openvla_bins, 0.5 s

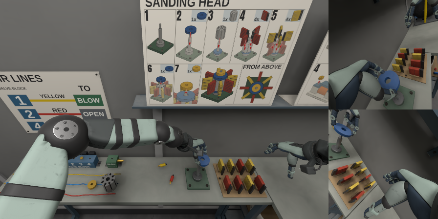R 407 190 512, -1 82 57, -18 -56 81, 81, tips 13 -10 103, 18 89 104, 3 90 105, -11 90 102. L 154 198 585, 34 88 33, -58 48 -66, 32, tips 13 -9 105, 13 -69 105, 5 -38 53, -8 -36 47. Base. Head 0 35. Camera 653, 0 -82 -57

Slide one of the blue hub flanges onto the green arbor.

128 128 128 128 128 128 255 128 128 128 128 128 128 128 128 128 128 128 128 124 149 144 128 127 130 53 129 128 128 128 128 128 128 128 128 128 128 128 128 128 128 128 128
